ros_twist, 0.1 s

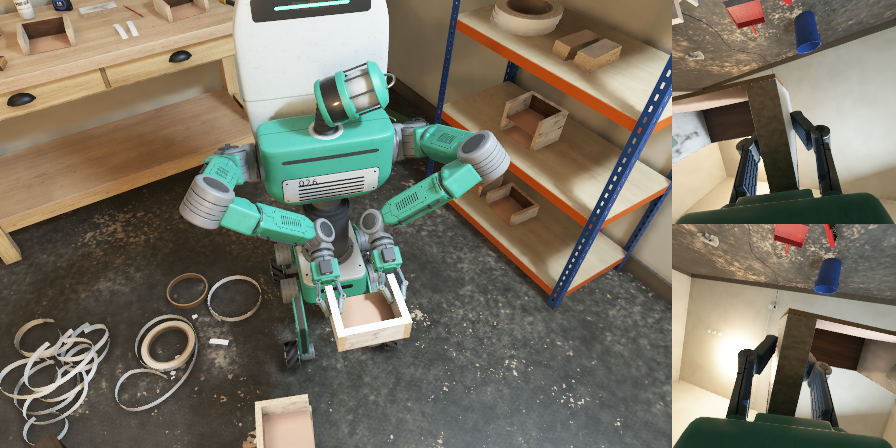R 514 -81 741, 94 0 -35, -1 100 0, 19. L 514 87 747, 94 0 -34, 0 100 -1, 19. Base. Camera 1239 -218 1832, -68 14 -72, 21 98 -1

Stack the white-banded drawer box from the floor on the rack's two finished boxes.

right_twist: {linear: {x: -0.001, y: 0.006, z: 0.001}, angular: {x: 0.00, y: 0.00, z: 0.00}}
right_gripper: {position: 0.000}
left_twist: {linear: {x: -0.001, y: 0.006, z: 0.000}, angular: {x: 0.00, y: 0.00, z: 0.00}}
left_gripper: {position: 0.000}
cmd_vel: {linear: {x: -0.109, y: 0.123}, angular: {z: 0.61}}
